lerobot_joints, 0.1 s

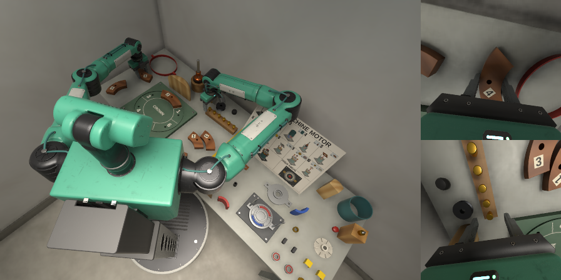R joints 96 45 -108 105 -89 75 8, 573 -225 78, 0 1 -100, -77 64 0, 61. L joints 83 12 -100 30 97 -78 67, 819 223 21, 0 -1 -100, 77 -64 1, 49. Torso joints 575. Base. Camera -146 -245 1015, 47 0 -88, 8 -100 4
{"right_j1.pos": 96.5, "right_j2.pos": 45.2, "right_j3.pos": -108.5, "right_j4.pos": 104.6, "right_j5.pos": -89.1, "right_j6.pos": 75.1, "right_j7.pos": 8.3, "right_grip.pos": 55, "left_j1.pos": 83.1, "left_j2.pos": 12.3, "left_j3.pos": -99.8, "left_j4.pos": 29.9, "left_j5.pos": 96.9, "left_j6.pos": -78.1, "left_j7.pos": 67.5, "left_grip.pos": 44, "t1.pos": 575.3, "forward.pos": 0.0, "left.pos": 0.0, "turn_left.pos": 0.0}

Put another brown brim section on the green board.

{"right_j1.pos": 96.5, "right_j2.pos": 45.2, "right_j3.pos": -108.5, "right_j4.pos": 104.6, "right_j5.pos": -89.1, "right_j6.pos": 75.1, "right_j7.pos": 8.3, "right_grip.pos": 55, "left_j1.pos": 83.1, "left_j2.pos": 12.1, "left_j3.pos": -99.8, "left_j4.pos": 29.6, "left_j5.pos": 96.9, "left_j6.pos": -78.2, "left_j7.pos": 67.3, "left_grip.pos": 35, "t1.pos": 575.3, "forward.pos": -0.1, "left.pos": 0.0, "turn_left.pos": 0.0}
